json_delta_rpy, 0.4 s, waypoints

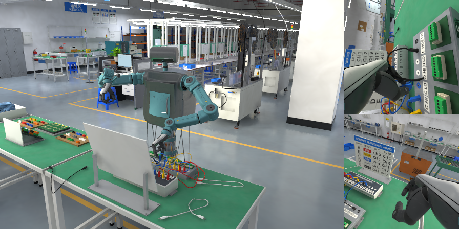R 521 -98 383, -12 45 -88, 99 -1 -14, 11, tips 17 29 106, 17 66 107, 6 44 74. L 490 282 88, 34 46 -82, -81 58 0, 0, tips 15 -36 124, 16 -56 125, 6 -45 63. Base. Camera 1742 1244 832, -79 -55 -28, -57 82 1

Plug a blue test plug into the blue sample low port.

{"right": {"position": {"x": 0.0, "y": 0.0, "z": -0.4}, "thumb": {"thumb_x": -0.2, "thumb_y": -0.4, "thumb_z": -0.2}, "index": {"index_x": 0.1, "index_y": -0.4, "index_z": -0.1}, "middle": {"middle_x": 0.0, "middle_y": 0.0, "middle_z": -0.1}}, "left": {"position": {"x": 2.3, "y": 0.0, "z": -11.4}, "rotation": {"roll": 0.7, "pitch": 0.0, "yaw": 0.0}, "thumb": {"thumb_x": 3.1, "thumb_y": -23.3, "thumb_z": -9.7}, "index": {"index_x": 4.8, "index_y": 24.5, "index_z": -11.5}, "middle": {"middle_x": 0.0, "middle_y": 0.0, "middle_z": -0.2}}, "base": {"forward": 0.1, "left": 0.3, "turn_left": 0.0}}
